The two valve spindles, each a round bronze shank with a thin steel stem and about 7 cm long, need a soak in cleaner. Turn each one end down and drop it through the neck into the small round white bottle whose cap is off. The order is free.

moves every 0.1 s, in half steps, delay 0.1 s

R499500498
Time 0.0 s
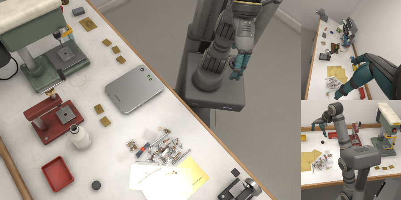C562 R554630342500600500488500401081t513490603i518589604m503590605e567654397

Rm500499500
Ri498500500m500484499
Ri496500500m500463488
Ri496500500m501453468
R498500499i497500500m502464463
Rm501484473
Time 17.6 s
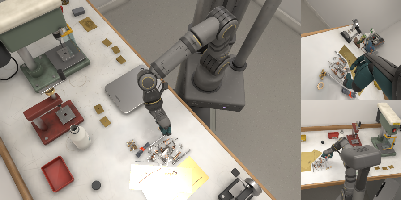C562 R514724331500599487553489416006t515526590i515553592m506536562e560655400

R513554499
R508542500
hold
hold
hold
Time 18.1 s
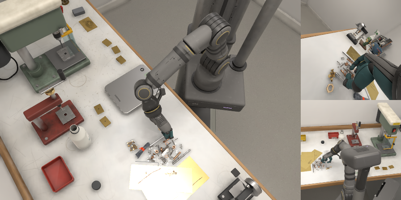C562 R517733331507599492558489419006t515526590i515553592m506536562e554657395

hold
hold
R497524497
R497546497e479510494
R497556497
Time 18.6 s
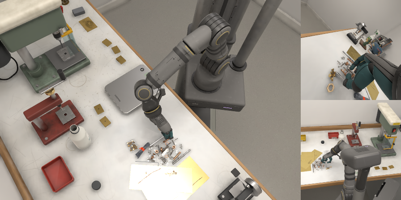C562 R517735331506599492558489419006t515526590i515553592m506536562e554657395

R498546499
R500530500499500502500
R500520500
hold
hold
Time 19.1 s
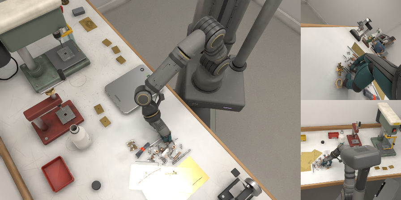C562 R516743331506599491558490419006t515526590i515553592m506536562e550659393

hold
hold
hold
Rt500502500i500497499
Rt500504500i501494499
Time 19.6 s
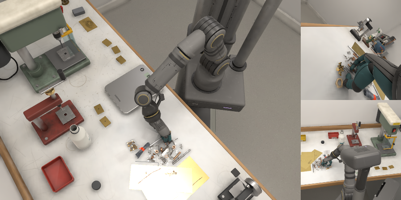C562 R516743331506599491558490419006t515526590i515553592m506536562e550659393

Ri501495500
Rt500503500i501495500
Rt500502500i500495500
Rt500503500i500495500
Rt500499500i500499500
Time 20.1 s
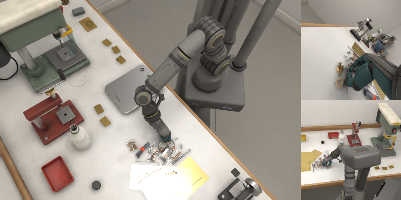C562 R516743331506599491558490419000t515530591i515546592m506536562e550659393

Rt500501499i500498498
Rt501504497i501496496m500500498
Rt501506497i501495496m500500497
Ri501495497
R497498497i501494497m500500497
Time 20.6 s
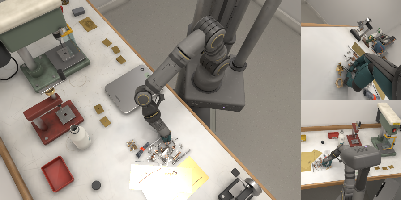C562 R516743331506599491558490419000t515530590i516546591m506536560e550659393

R493496494501500498500m500500497
R487496488
R482496483m500500497
R478498482
R480500482
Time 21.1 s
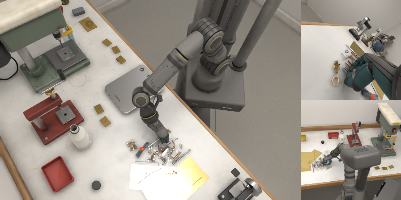C562 R514743328507599492558489419000t515530590i516546592m506536555e548660391

R485502488m500501498
R492504492
hold
hold
hold
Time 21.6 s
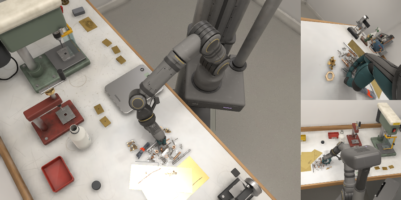C562 R511743327507599492558489419000t515532589i517542589m506537553e546661390

Rt500502499i500500501m500500501
hold
Rm500500502
R500502500
R500492500t500501500i500502502m500500503
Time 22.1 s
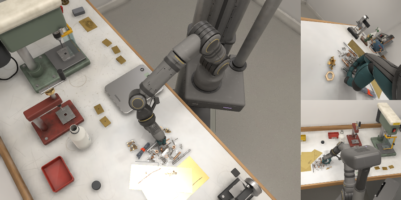C562 R511743327507599492558489419000t515532589i517542589m506537555e546661390

R500482500t500499501i499506503m500500505
R506478500500502500500t500497501i499508502m499500505
R513482499498506499500i499507501m499500505
R525490501498510499500
R531498500498512499500
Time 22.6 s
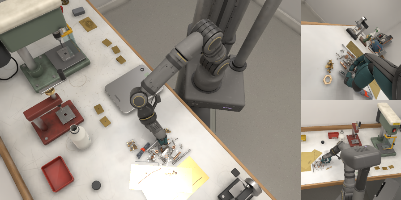C562 R513740327507599491556489418001t515529590i516550591m505537561e548660391

R534502499496512499500
R532506498496512499500
R523510500497510497500
R516512500499508498500
R506516500
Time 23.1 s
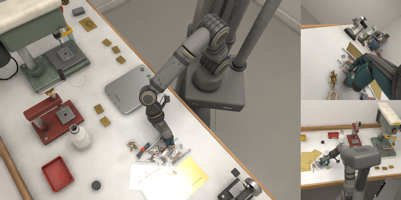C562 R519741327506599488549487414002t515529590i516551592m505537562e553658395

R502516499
R500516500
R500514500
R500510500
hold
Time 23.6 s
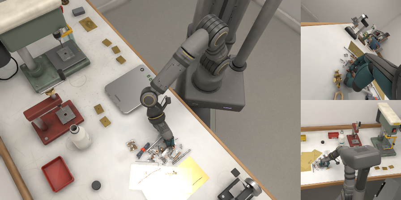C562 R520744327507599488548486413002t515529590i516551592m505537562e552658394

Ri499500500
Rt499499501
Rt499498501
hold
Rt500498502
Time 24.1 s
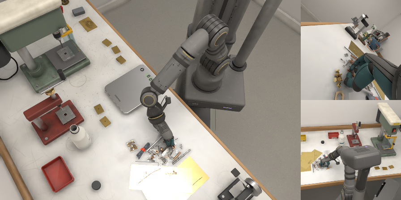C562 R520744327507599488548486413002t515529589i515551591m505537562e552658394

hold
hold
Rt500503501i501496500
Ri501495500
Rt500503501
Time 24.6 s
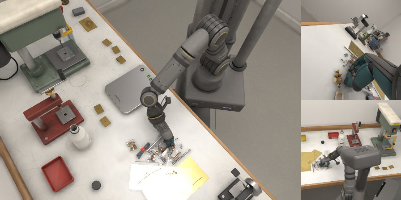C562 R520744327507599488548486413000t515531590i516548592m505537562e552658394

Rt500503501i500495500
Rt500498501i500499500
Rt500500499i500498498
Rt500501498i500497497m500500498
Ri500497498m500500497
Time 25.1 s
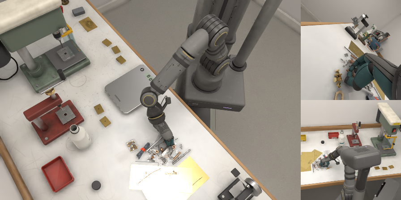C562 R520744327507599488548486413000t515532589i516546591m505537562e552658394

Rt500503499
Rm500500497
hold
Rm500500498
hold
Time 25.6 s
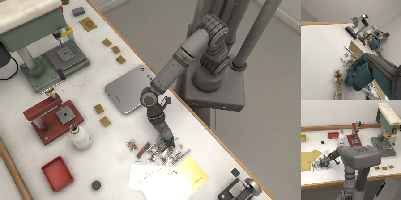C562 R520744327507599488548486413000t515532589i516545591m505537558e552658394

hold
hold
hold
hold
R499496498507502489500
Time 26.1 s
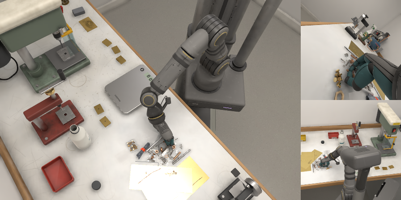C562 R520744327507599488548486413000t515532589i516545591m505537557e552658394

R499490496515506477500
R498484493517514467500
R498484491518518465500t501503499i501496498m500500499
R496484491515522467500t501504499m500500498
R497486489515522467500i501495498
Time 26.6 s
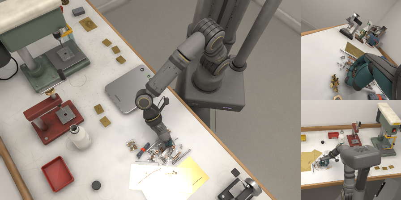C562 R520742326524597496538487409000t515532589i516545591m505537557e549660392

R497486489513524466500t501505498m500500498
R496488491511524466500i501494497m500500498
R494488490509524465500
R494488492509524465500m500501498
R494488492508524463500
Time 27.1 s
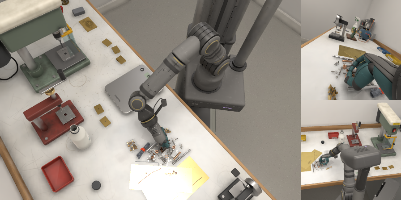C562 R520739324547588499519489402000t515533590i516545592m505537554e546662389

R494488492508522465500
R500490494504516476500
R509494498501508488500
R516496500
R520496503
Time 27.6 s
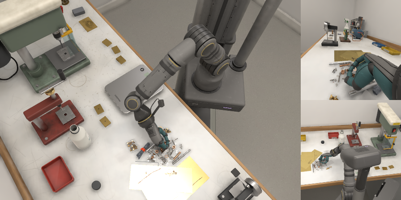C562 R521736323562578495504490401000t515533590i516545592m505538553e543664388

R520494503
R520490503
R518486501
R516482500
R510486501
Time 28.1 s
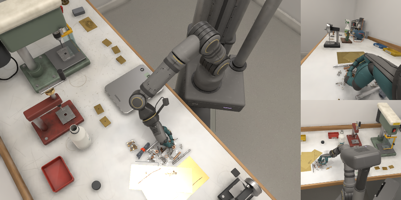C562 R525734324563578495504490401000t515533590i516545592m505538553e547661390

hold
hold
hold
hold
hold
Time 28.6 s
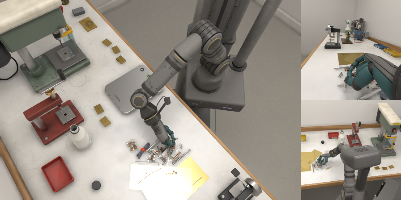C562 R526733324563578495504490401000t515533590i516545592m505538553e547661391

R496482499502508494500
R490464499503518490500
R479444501502530484500
R470434502501538480500
R460430503501542475500
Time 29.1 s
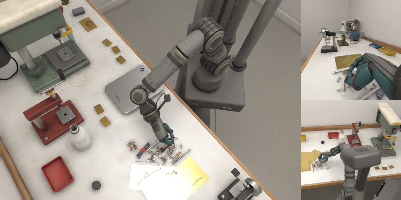C562 R523725324567573487489492401000t515533590i516545592m505538553e550659394

R453430504499542475500
R445434504496542476500
R441438503494542476500
R437442502492542477500
R435446503492544477500
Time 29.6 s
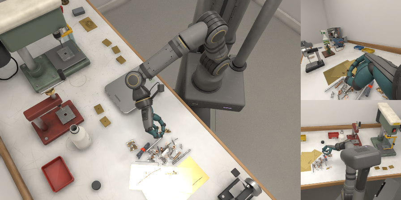C562 R513712324571561465461494408000t515533590i516545592m505538553e552657397

R431452504492544477500
R431454504489544478500
R429458501487542478500
R429460503487542480500
R427464501484542481500
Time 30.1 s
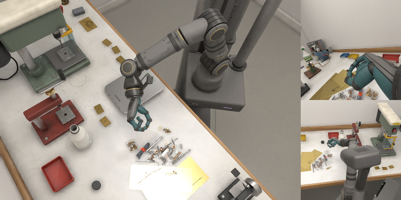C562 R498701324565546439433496426000t515533590i516545592m505538552e553657399

R427466503484544483500
R425468502482544483500
R425470502482544483500
R423472500481544485500
R423474500481544486500
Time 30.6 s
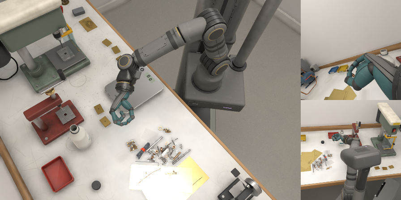C562 R480693324544527415411499454000t515533590i516545592m505538552e552657400

R423478500478544488500
R423480500478542490500
R423482500477542492500
R424484498477544492500
R422486497477544494500
